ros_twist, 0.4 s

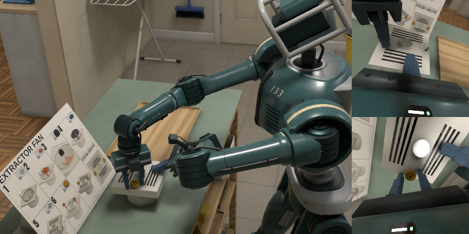R 534 21 108, 0 -1 -100, -94 -33 0, 36. L 468 -45 107, 81 -22 -54, -25 -97 2, 0. Base. Camera 388 1225 1091, 0 -85 -53, -100 3 -5

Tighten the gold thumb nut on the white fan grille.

right_twist: {linear: {x: -0.001, y: -0.001, z: 0.001}, angular: {x: 0.01, y: 0.01, z: 2.24}}
right_gripper: {position: 0.036}
left_twist: {linear: {x: 0.000, y: 0.000, z: 0.000}, angular: {x: 0.00, y: 0.00, z: 0.00}}
left_gripper: {position: 0.000}
cmd_vel: {linear: {x: 0.000, y: 0.000}, angular: {z: 0.000}}
